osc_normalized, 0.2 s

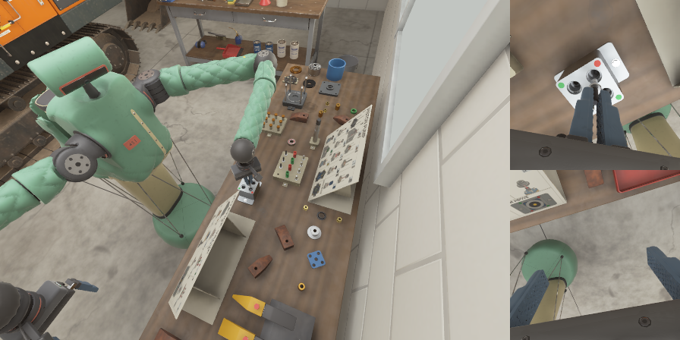R 507 -580 359, 0 0 -100, 0 -100 0, 110. L 666 34 144, 0 0 -100, -67 -74 0, 6. Base. Camera 968 -387 984, -30 48 -83, 90 42 -8

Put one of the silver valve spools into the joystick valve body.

[0.000, 0.002, 0.001, 0.000, 0.000, 0.000, -1.00, 0.000, 0.002, 0.000, 0.000, 0.000, 0.000, 1.00, 0.000, 0.000, 0.000]
